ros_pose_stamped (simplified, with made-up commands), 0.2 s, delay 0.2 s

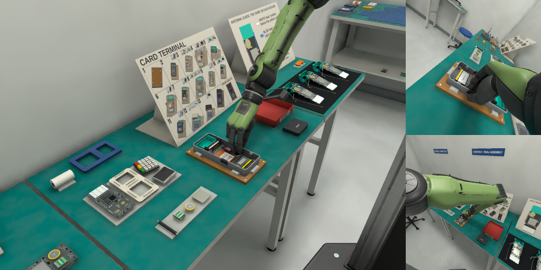R 273 -478 858, 8 2 -100, 99 11 8, 11, tips 15 34 125, 24 60 126, 6 59 126, -10 40 63. Base. Camera 908 -6 1443, -58 -58 -57, -71 71 0
pose: {position: {x: 0.2726, y: -0.4776, z: 0.8580}, orientation: {x: 0.668, y: 0.743, z: 0.034, w: 0.024}}
gripper: {position: 0.0108}
thumb: {thumb_x: 0.0147, thumb_y: 0.0338, thumb_z: 0.1248}
index: {index_x: 0.0238, index_y: 0.0602, index_z: 0.1261}
middle: {middle_x: 0.0064, middle_y: 0.0590, middle_z: 0.1255}
ring: {ring_x: -0.0098, ring_y: 0.0398, ring_z: 0.0632}
base: {forward: 0.0000, left: 0.0000, turn_left: 0.000}

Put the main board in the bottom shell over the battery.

pose: {position: {x: 0.2733, y: -0.4771, z: 0.8609}, orientation: {x: 0.667, y: 0.744, z: 0.034, w: 0.023}}
gripper: {position: 0.0105}
thumb: {thumb_x: 0.0148, thumb_y: 0.0340, thumb_z: 0.1249}
index: {index_x: 0.0237, index_y: 0.0597, index_z: 0.1261}
middle: {middle_x: 0.0062, middle_y: 0.0583, middle_z: 0.1255}
ring: {ring_x: -0.0098, ring_y: 0.0400, ring_z: 0.0661}
